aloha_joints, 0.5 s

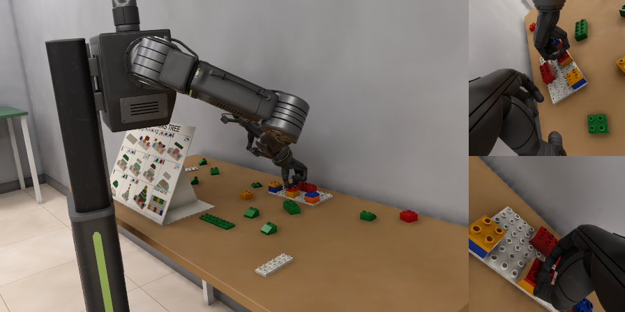R joints 62 23 -102 92 21 -55 79, 503 -6 34, 1 1 -100, 95 31 2, 0, tips 15 31 90, 16 42 91, 6 36 62, -8 34 55, -18 33 50. L joints 86 55 -119 103 96 -24 -25, 476 180 111, 1 0 -100, -45 89 0, 28, tips 13 -11 90, 13 -67 92, 5 -37 63, -8 -34 55, -18 -33 50. Torso joints 768. Base. Camera -147 -1202 506, 35 90 -25, 92 -38 -8
[1.507, 0.965, -2.079, 1.805, 1.682, -0.412, -0.443, 0.35, 0.013, -0.011, 0.090, 0.013, -0.067, 0.092, 0.005, -0.037, 0.063, -0.008, -0.034, 0.055, -0.018, -0.033, 0.050, 1.084, 0.407, -1.786, 1.611, 0.375, -0.956, 1.371, 0.00, 0.015, 0.031, 0.090, 0.016, 0.042, 0.091, 0.006, 0.036, 0.062, -0.008, 0.034, 0.055, -0.018, 0.033, 0.050, 0.768, 0.000, 0.000, 0.000]

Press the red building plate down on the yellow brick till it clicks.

[1.506, 0.962, -2.075, 1.799, 1.693, -0.418, -0.451, 0.35, 0.012, -0.011, 0.091, 0.013, -0.068, 0.091, 0.005, -0.037, 0.062, -0.008, -0.034, 0.055, -0.018, -0.033, 0.050, 1.084, 0.401, -1.795, 1.594, 0.379, -0.946, 1.373, 0.00, 0.015, 0.035, 0.090, 0.016, 0.043, 0.092, 0.006, 0.037, 0.062, -0.008, 0.034, 0.055, -0.018, 0.033, 0.049, 0.767, 0.000, 0.000, 0.000]
